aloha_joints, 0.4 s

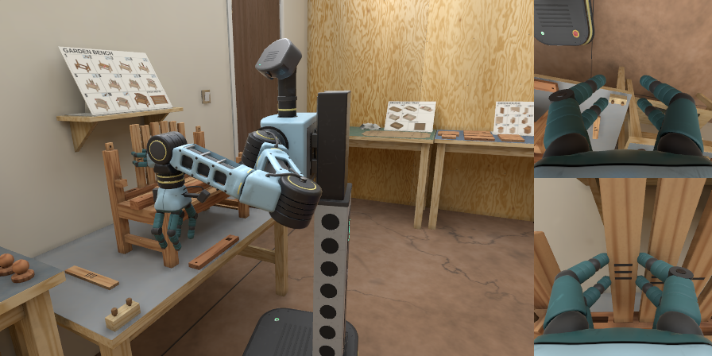R joints 43 -2 -47 82 -48 -65 155, 682 -33 371, 98 -20 0, -20 -98 0, 33, tips 19 -24 130, 19 25 131, -19 25 131, -19 -24 130. L joints 111 130 -91 135 -89 110 95, 215 470 295, 0 0 -100, 0 100 0, 43, tips 18 30 131, 19 -30 131, -19 -30 131, -19 30 131. Torso joints 598. Base. Camera -209 1116 648, 28 -92 -27, -96 -28 -3
[1.929, 2.265, -1.582, 2.348, -1.548, 1.919, 1.663, 0.39, 0.018, 0.030, 0.131, 0.019, -0.030, 0.131, -0.019, -0.030, 0.131, -0.019, 0.030, 0.131, 0.754, -0.031, -0.812, 1.423, -0.832, -1.135, 2.713, 0.30, 0.019, -0.024, 0.130, 0.019, 0.025, 0.131, -0.019, 0.025, 0.131, -0.019, -0.024, 0.130, 0.598, 0.000, 0.000, 0.000]

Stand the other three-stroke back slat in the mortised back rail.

[1.929, 2.265, -1.582, 2.348, -1.548, 1.919, 1.663, 0.39, 0.018, 0.029, 0.131, 0.019, -0.030, 0.131, -0.019, -0.030, 0.131, -0.019, 0.029, 0.131, 0.738, -0.028, -0.821, 1.406, -0.855, -1.123, 2.745, 0.17, 0.019, -0.005, 0.123, 0.019, -0.007, 0.116, -0.019, -0.005, 0.118, -0.019, 0.006, 0.117, 0.598, 0.000, 0.000, 0.000]
